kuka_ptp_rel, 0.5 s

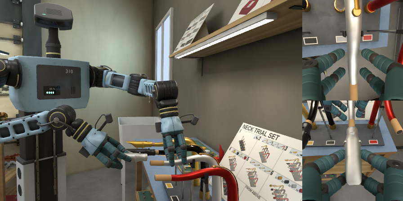R joints 36 30 -45 101 49 -51 86, 573 -24 196, 52 60 -60, 76 -65 0, 18, tips 19 -16 130, 19 18 130, -19 5 125, -19 -5 125. L joints 80 10 -80 43 -109 74 -8, 676 102 194, 27 -6 -96, 72 -65 24, 26, tips 19 21 131, 19 -20 131, -19 -21 131, -19 21 131. Torso joints 823. Base. Camera 1090 -454 427, -68 73 -7, 73 69 1

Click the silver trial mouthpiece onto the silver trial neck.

R: PTP_REL {A1 -1.08, A2 -0.07, A3 -0.15, A4 -0.12, A5 -1.42, A6 1.04, A7 0.15}
R: GRIP(3.3)
L: PTP_REL {A1 0.00, A2 -0.29, A3 -0.01, A4 -0.47, A5 0.01, A6 -0.08, A7 -0.17}
L: GRIP(27.9)
